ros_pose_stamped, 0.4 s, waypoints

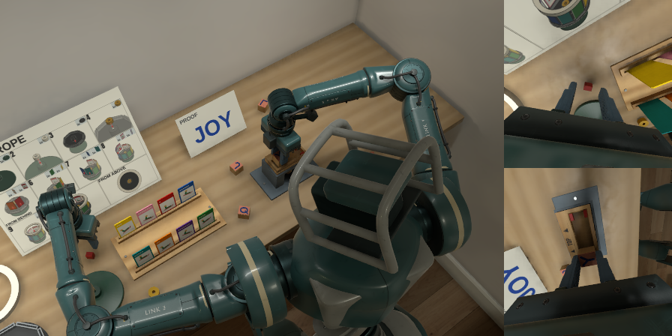R 402 0 120, -1 0 -100, -97 -22 1, 29. L 374 551 64, 0 -1 -100, -46 -89 1, 42. Base. Camera -296 340 1242, 51 -19 -84, -37 -93 -1
right_pose: {position: {x: 0.4022, y: -0.0004, z: 0.1197}, orientation: {x: 0.783, y: -0.623, z: -0.004, w: 0.001}}
right_gripper: {position: 0.0288}
left_pose: {position: {x: 0.3743, y: 0.5511, z: 0.0639}, orientation: {x: 0.972, y: -0.234, z: 0.002, w: 0.004}}
left_gripper: {position: 0.0419}
base: {forward: 0.0000, left: 0.0000, turn_left: 0.000}

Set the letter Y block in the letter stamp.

right_pose: {position: {x: 0.4015, y: 0.0029, z: 0.1063}, orientation: {x: 0.783, y: -0.622, z: -0.004, w: 0.001}}
right_gripper: {position: 0.0006}
left_pose: {position: {x: 0.3744, y: 0.5511, z: 0.0638}, orientation: {x: 0.972, y: -0.234, z: 0.002, w: 0.004}}
base: {forward: -0.0002, left: 0.0000, turn_left: 0.000}
